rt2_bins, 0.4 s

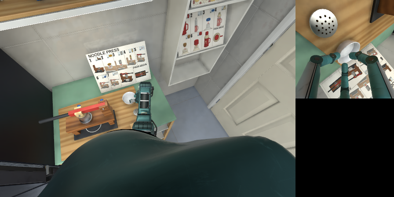R 540 -156 74, 56 31 -77, 67 37 64, 28, tips 0 -23 152, 19 11 152, -19 11 153. Base. Camera 89 -30 890, 44 -22 -87, -45 -89 0

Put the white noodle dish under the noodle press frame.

0 132 131 109 128 128 128 207 128 128 128 128 128 128 128 128 128 128 128 128
